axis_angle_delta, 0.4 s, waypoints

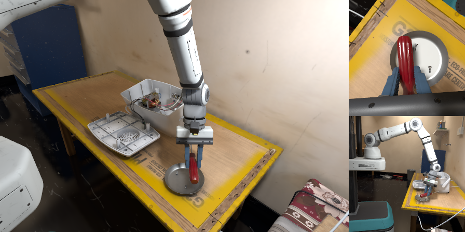R 499 -277 54, -30 -17 -94, -41 91 -3, 26. Base. Camera 26 -406 528, 78 34 -52, 42 -91 4

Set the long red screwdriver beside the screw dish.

position: -3.3 9.5 -1.0; rotation: 0.09 0.02 -1.00 33.9; gripper: 0.0
